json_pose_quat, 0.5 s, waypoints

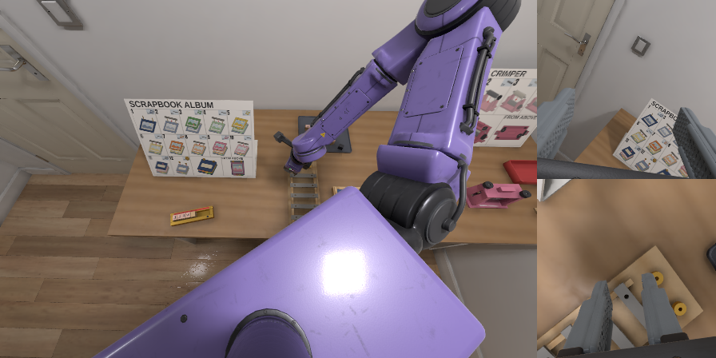R 363 -301 889, 29 -4 -96, 46 -87 17, 30. L 330 435 1261, 96 -27 -7, -23 -92 32, 94. Base. Head -33 64. Camera 102 -34 1528, 36 -24 -90, -54 -84 0
{"right": {"position": [0.363, -0.301, 0.889], "rotation": [0.055, 0.957, 0.251, 0.138], "gripper": 0.030}, "left": {"position": [0.330, 0.435, 1.261], "rotation": [0.200, 0.731, 0.018, 0.652], "gripper": 0.094}, "base": [0.000, 0.000, 0.000], "head": [-0.576, 1.122]}

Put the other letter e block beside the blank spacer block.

{"right": {"position": [0.392, -0.505, 0.884], "rotation": [0.090, 0.984, 0.072, 0.136]}, "left": {"position": [0.331, 0.436, 1.260], "rotation": [0.200, 0.731, 0.019, 0.652]}, "head": [-0.573, 1.121]}
